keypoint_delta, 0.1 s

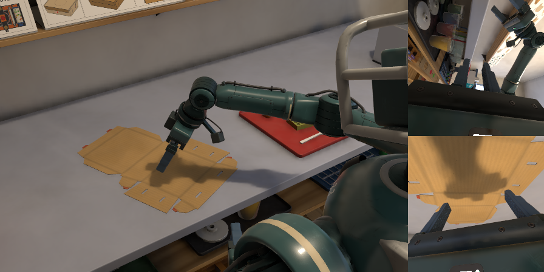R -87 733 1040, -42 90 12, -25 1 -97, 110. L 72 786 804, -4 -1 100, -1 -100 -1, 26. Base. Camera 789, 0 55 84, 100 0 0

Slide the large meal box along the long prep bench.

R498528500502501498502500498 L500500500 B500500500
